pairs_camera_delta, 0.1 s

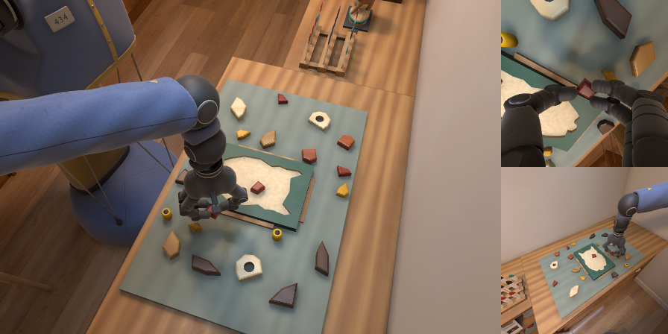R -88 103 927, -2 56 83, -99 13 -11, 20, tips 0 -23 159, 15 20 161, -15 20 160. Base. Camera 893, 0 -56 -83

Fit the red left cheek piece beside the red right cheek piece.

position x=+45 y=-34 z=+22 rotation rx=+0.0 ry=+12.4 rz=+17.6 grip=-15 thumb thumb_x=+0 thumb_y=+7 thumb_z=-4 index index_x=+0 index_y=-6 index_z=-3 middle middle_x=+0 middle_y=-6 middle_z=-2 | base forward=+0 left=+0 turn_left=+0.0
